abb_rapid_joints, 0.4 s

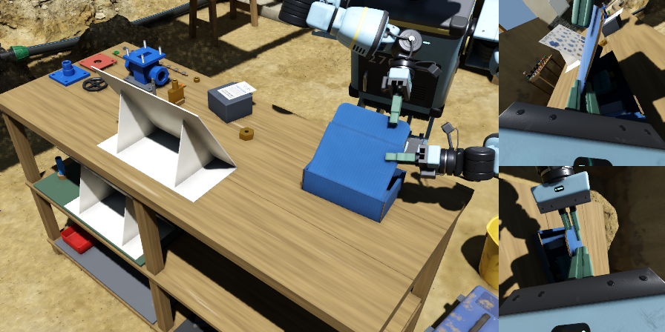R joints 136 6 -98 111 58 -81 21, 494 78 226, 74 15 -66, 67 -7 74, 0. L joints 79 45 -57 91 134 -49 -122, 554 99 149, 10 -97 -20, -64 9 -76, 7. Torso joints 422. Base. Camera 1605 219 924, -69 -35 -63, -46 89 1
T_ROB_R: MoveAbsJ [136.1,5.7,-98.4,110.6,58.2,-81.4,21.4], vmax, fine, tool0;
T_ROB_R: g_MoveTo 0.0;
T_ROB_L: MoveAbsJ [79.1,44.7,-56.7,91.4,133.8,-49.3,-121.9], vmax, fine, tool0;
T_ROB_L: g_MoveTo 7.1;
Set_torso [422.1];
Set_base [0.0,0.0,0.0];

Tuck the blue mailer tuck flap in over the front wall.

T_ROB_R: MoveAbsJ [136.0,5.1,-98.6,110.2,57.7,-81.5,21.5], vmax, fine, tool0;
T_ROB_L: MoveAbsJ [78.9,44.6,-56.4,91.1,134.1,-49.4,-122.3], vmax, fine, tool0;
T_ROB_L: g_MoveTo 6.1;
Set_base [0.1,-0.1,0.0];
